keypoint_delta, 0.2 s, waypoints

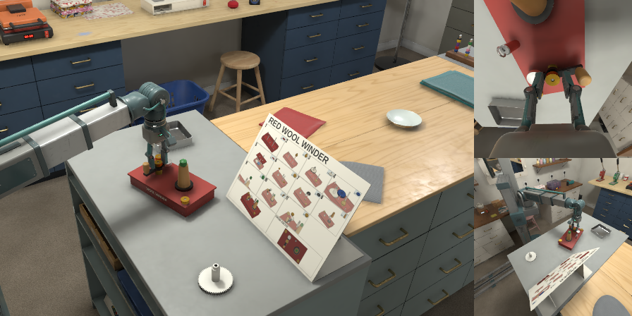R -220 894 1296, 0 100 0, -77 0 -63, 34. Base. Camera 986, 2 56 83, 100 -4 0

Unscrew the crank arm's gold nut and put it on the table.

R501500500511500467487500534 B500500500
